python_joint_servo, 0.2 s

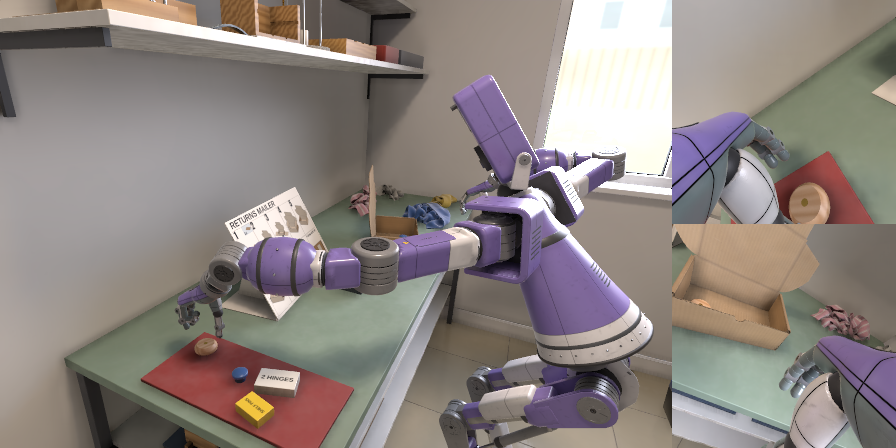R joints 87 124 -56 136 97 -42 16, 350 -390 950, 0 1 -100, 100 8 0, 59, tips 15 10 124, 21 84 125, 4 84 125, -12 84 122. L joints 116 72 -83 39 100 -53 -19, 539 677 874, 1 0 -100, -95 -30 -1, 72, tips 15 -4 124, 24 -90 126, 6 -91 125, -10 -40 66. Torso joints 325. Base. Camera -183 1052 1410, 61 -71 -34, -75 -66 2
right.servo_j([1.522, 2.170, -0.974, 2.366, 1.688, -0.737, 0.282])
right.gripper.move(0.059)
right.move_thumb(0.015, 0.010, 0.124)
right.move_index(0.021, 0.084, 0.125)
right.move_middle(0.004, 0.084, 0.125)
right.move_ring(-0.012, 0.084, 0.122)
left.servo_j([2.021, 1.253, -1.441, 0.685, 1.742, -0.919, -0.337])
left.gripper.move(0.072)
left.move_thumb(0.015, -0.004, 0.124)
left.move_index(0.024, -0.090, 0.126)
left.move_middle(0.006, -0.091, 0.125)
left.move_ring(-0.010, -0.040, 0.066)
torso.move(0.325)
base.move(0.000, 0.000, 0.000)

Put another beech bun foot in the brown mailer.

right.servo_j([1.524, 2.172, -0.976, 2.366, 1.690, -0.736, 0.279])
right.gripper.move(0.060)
right.move_thumb(0.015, 0.009, 0.124)
right.move_middle(0.004, 0.084, 0.126)
left.servo_j([1.902, 1.228, -1.416, 0.651, 1.813, -0.836, -0.380])
left.move_thumb(0.015, -0.003, 0.124)
left.move_middle(0.006, -0.090, 0.125)
